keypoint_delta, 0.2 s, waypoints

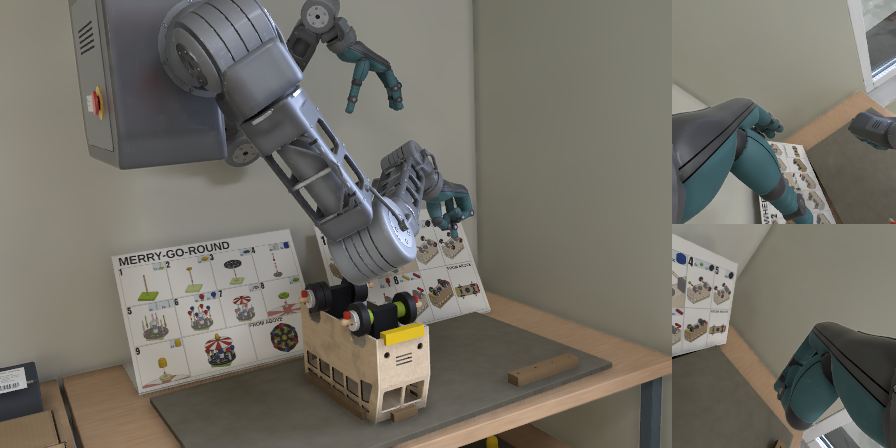R 226 300 1377, 27 95 15, 62 -29 73, 0, tips 21 44 80, 18 47 124, 6 44 74, -10 41 66. L 79 37 1456, 0 100 0, -89 0 -45, 96, tips 15 12 123, 21 -106 124, 4 -106 125, -13 -107 122. Base. Camera 589, -1 19 98, 100 6 0

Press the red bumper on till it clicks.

R519496500500501500500501500t500501500i500501501m500500500r500500500 L500500500 B500500500
